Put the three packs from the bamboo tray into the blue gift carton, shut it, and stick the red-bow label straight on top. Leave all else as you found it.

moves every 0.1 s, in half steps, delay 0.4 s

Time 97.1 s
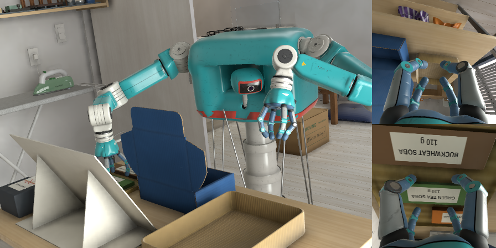C515 R419640630500600500505500400090t500448623i552500623m500552623r448500623e419587703 L550602565476591465595530513038t500525623i526500623m500474623r474500623e626584570

Rt500500499i494500499m500493499r506500499
Rt500509498i484500497m500481497r517500497
Rt500517496i473500493m500468492r528500492
R500494502t500520495i471500491m500469491r530500491
R500474502
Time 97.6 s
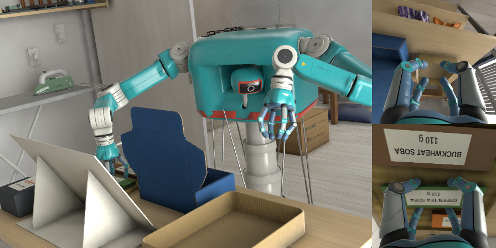C515 R419642630500600500505500400074t500457624i542500623m500544623r457500623e419588703 L550602565476591465595530513038t500525623i526500623m500474623r474500623e626584570

R502450500498500501500
R508436500493500504500t500518496
R518432502488500507500
R533424500478500515500
R548416495469502519500
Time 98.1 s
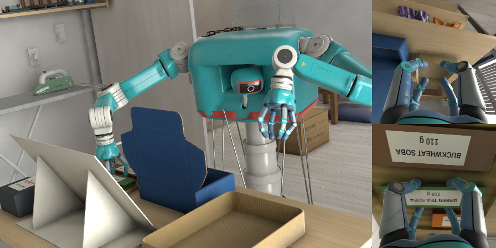C515 R419640630500600500505500400069t500459623i540500623m500541623r460500623e419588703 L550602565476591465595530513038t500525623i526500623m500474623r474500623e626584570

R565426478470502515500
R575448460479502509500
R579468443487502503500
R581484435495500497500
R582494433498500493500
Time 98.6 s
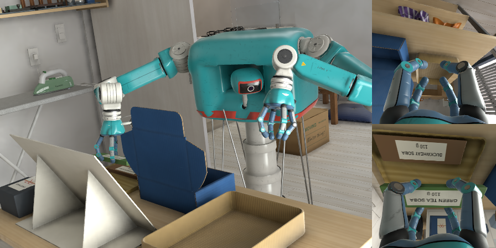C515 R426621629489598483505483402069t500459623i540500623m500541623r460500623e416582708 L550602565476591465595530513038t500525623i526500623m500474623r474500623e626584570

R580498433500500492500
R580498433500500492500
R580496433499502494500
R580498433499502494500
R579498435498500491500
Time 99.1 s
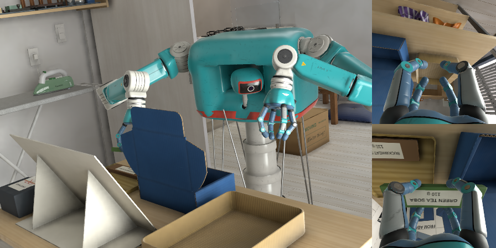C515 R447614614487595472504472404069t500459623i540500623m500541623r460500623e422583690 L550602565476591465595530513038t500525623i526500623m500474623r474500623e626584570

R579498435498500491500
R575496438499500494500i472499491r528499491
R559496450499500496500i472499491r528499491
R541498467i472499491r528499491
R522498485499500498500i472498491r528498491
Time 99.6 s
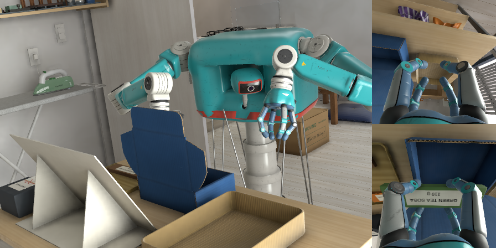C515 R467614596493596472501473404069t500459623i540500623m500541623r460500623e436584668 L550602565476591465595530513038t500525623i526500623m500474623r474500623e626584570

R507496498i472498491r528498491
Ri472498491r528498491
Ri472498491r528498491
R500498502i472498491r528498491
R500506500506500499500i472498491r528498491
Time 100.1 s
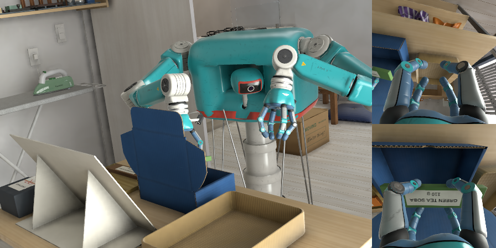C515 R483614582498596472500472404069t500459623i540500623m500541623r460500623e449582657 L550602565476591465595530513038t500525623i526500623m500474623r474500623e626584570

R499516498515500499500i472498491r528498491
R499530496521500499500i472498491r528498491
R499540498525500500500i472498491r528498491
R498546500523500499500i472498491r528498491
R498550500518500500500i472498491r528498491
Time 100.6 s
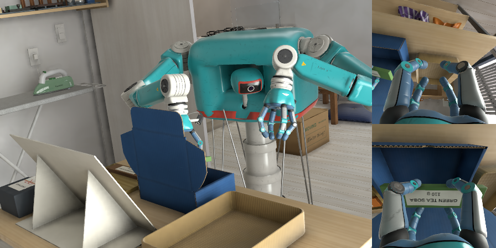C515 R483615582499596474500474404069t500459623i540500623m500541623r460500623e449582657 L550602565476591465595530513038t500525623i526500623m500474623r474500623e626584570

R500558500513500499500i472498491r528498491
R502562500510500500500i472498491r528498491
R502552500506500499500i472498491r528498491
R502538500502500500500i472497491r528497491
R500524502i472497491r528497491
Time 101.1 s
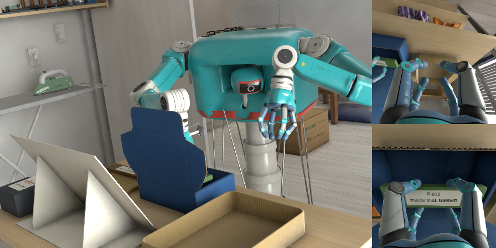C515 R482627581500600494499494400069t500459623i540500623m500541623r460500623e458582652 L550602565476591465595530513038t500525623i526500623m500474623r474500623e626584570

R500516502500500500500t500513497i478498494m500477494r522498494
R501508502t500505499i492499499m500492499r508499499
Rt500499500i501500500m500501500r499500500
Rt500498500i502500500m500502500r498500500
Rt500497500i503500500m500503500r497500500
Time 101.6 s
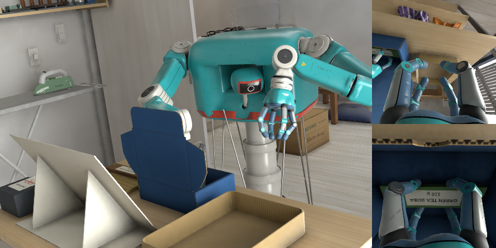C515 R482641581500600499499499400069t500459623i540500623m500541623r460500623e464586651 L550602565476591465595530513038t500525623i526500623m500474623r474500623e626584570

Rt500496500i504500500m500503500r497500500
Rt500494500i507500500m500506500r493500500
Rt500496500
Ri504500500m500503500r496500500
R500498500i501500500m500501500r499500500
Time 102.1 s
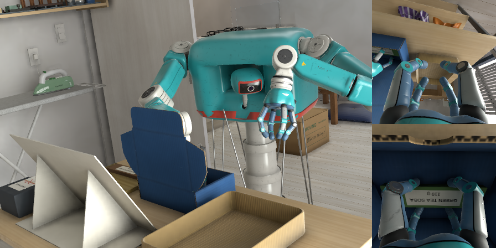C515 R482642581500600500499500400075t500456623i542500623m500544623r457500623e464587651 L550602565476591465595530513038t500525623i526500623m500474623r474500623e626584570

Rm500499500
hold
hold
R503468503496500501500
R505436505491500502500e463482508
R502414507487500501500
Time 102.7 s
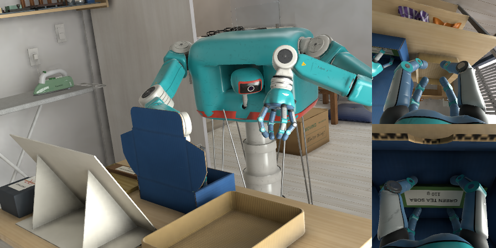C515 R482643581500600500499500400085t500451623i549500623m500549623r451500623e464587651 L550602565476591465595530513038t500525623i526500623m500474623r474500623e626584570

R502406511485500501500t500498500i502500500m500502500r498500500
R489418530487500501500
R471438553487500503500i502500500
R454466571489502504500
R446486580493502504500
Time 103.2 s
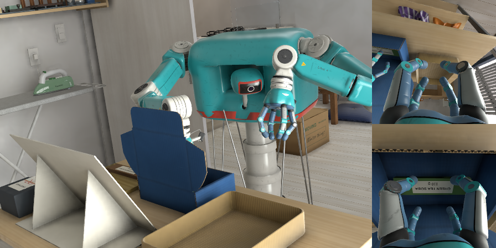C515 R483628582499600492500492400084t500451623i549500623m500549623r451500623e458583653 L550602565476591465595530513038t500525623i526500623m500474623r474500623e626584570

R443494583494500507500e429512573
R446496582494500507500e428490575
R445496583495500505500e431486580
R443496585495500505500
R446496582495500505500
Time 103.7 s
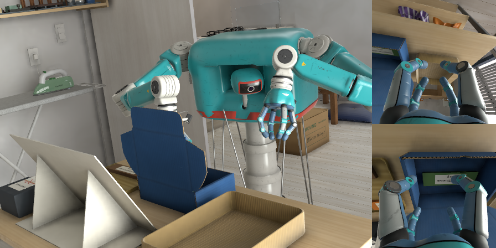C515 R474617597496598482499482402088t500449623i550500623m500550623r449500623e439585666 L550602565476591465595530513038t500525623i526500623m500474623r474500623e626584570

R446496582494500507500
R442500581495500505500
R440504578497500505500
R439514576502500507500
R440520570505502505500
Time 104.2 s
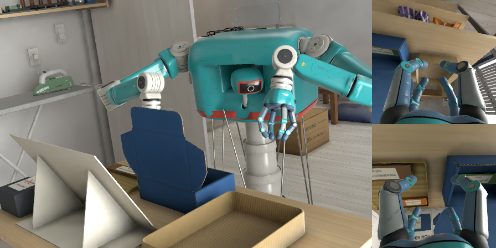C515 R456617622490596475501475403088t500449623i551500623m500550623r449500623e422583689 L550602565476591465595530513038t500525623i526500623m500474623r474500623e626584570

R450520556505502503500
R461518542505500503500
R478508522503500503500
R494500507
hold
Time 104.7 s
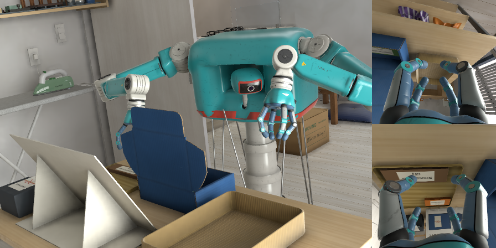C515 R440621642484596476501475403088t500449623i551500623m500550623r449500623e414580716 L550602565476591465595530513038t500525623i526500623m500474623r474500623e626584570

hold
R498506500505500495500
R492514500513500491500
R486526499517500488500
R484536500520500484500
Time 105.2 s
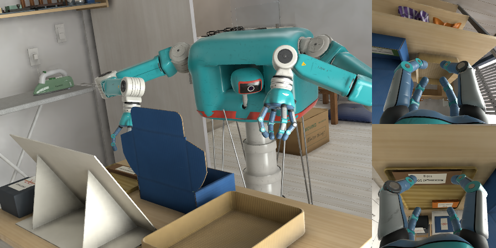C515 R436623646483596477502477403088t500449623i551500623m500550623r449500623e414579724 L550602565476591465595530513038t500525623i526500623m500474623r474500623e626584570

R484540500520500484500
R485538501520500486500
R489534502513500491500
R496528501505500497500
R500522502
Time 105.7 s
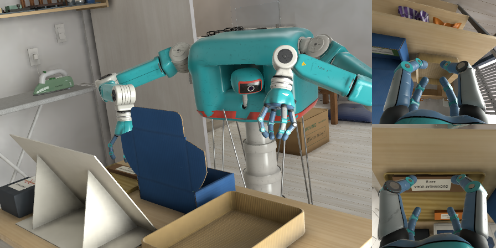C515 R433629646492599490500490401088t500449623i551500623m500550623r449500623e414581721 L550602565476591465595530513038t500525623i526500623m500474623r474500623e626584570

R500518500500500500500
R499512498
R495504495
R490500489
R487500487
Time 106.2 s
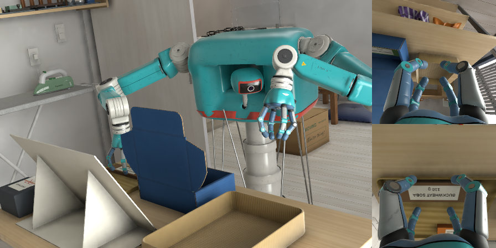C515 R431639646500600500499500400088t500449623i551500623m500550623r449500623e416585718 L550602565476591465595530513038t500525623i526500623m500474623r474500623e626584570

R490500491
R497502497
R500506500t500500501
R501506502
R501502502
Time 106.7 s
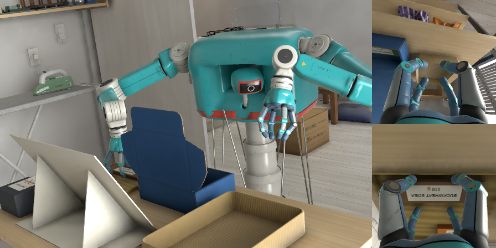C515 R428641644500600500499500400088t500449623i551500623m500550623r449500623e416586716 L550602565476591465595530513038t500525623i526500623m500474623r474500623e626584570

hold
hold
Rt500504499i495500500m500496500r504500500
Rt500512499i488500500m500488500r512500500
Rt500511500i488500500m500488500r512500500
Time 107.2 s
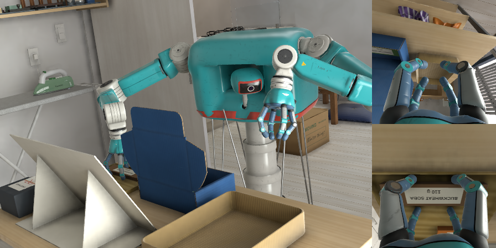C515 R428642644500600500499500400088t500449624i551500623m500550623r449500623e416586715 L550602565476591465595530513038t500525623i526500623m500474623r474500623e626584570

Rt500510500i489500500m500489500r511500500
Rt500502500i495500500m500495500r505500500
Rt500511498i483500497m500483497r517500497
Rt500519495i472500492m500472492r528500492
Rt500522494i468500490m500469490r531500490
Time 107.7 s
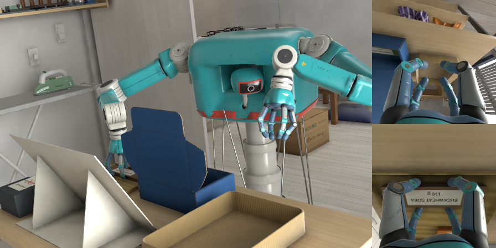C515 R428642644500600500499500400072t500457623i543500623m500543623r457500623e416586716 L550602565476591465595530513038t500525623i526500623m500474623r474500623e626584570

hold
hold
R502472500
R502448500
R503436495493500504500
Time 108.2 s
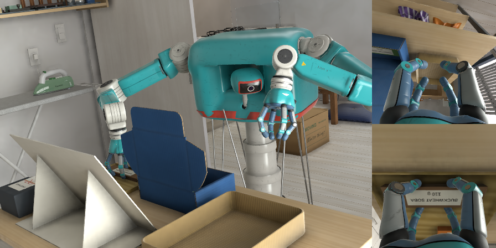C515 R428642644500600500499500400067t500459623i541500623m500540623r460500623e416586716 L550602565476591465595530513038t500525623i526500623m500474623r474500623e626584570

R510432492486500509500
R521418482476500515500
R534412469471500520500
R549428452473500516500
R563448435479500509500
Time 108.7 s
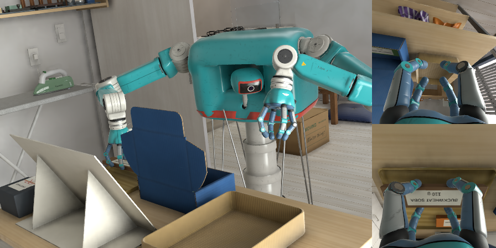C515 R429632643498600496499496400067t500459623i541500623m500540623r460500623e415583716 L550602565476591465595530513038t500525623i526500623m500474623r474500623e626584570

R569472426487500501500
R572488423495498497500
R572496423499498494500
R572498423499500494500
R572498421498500493500
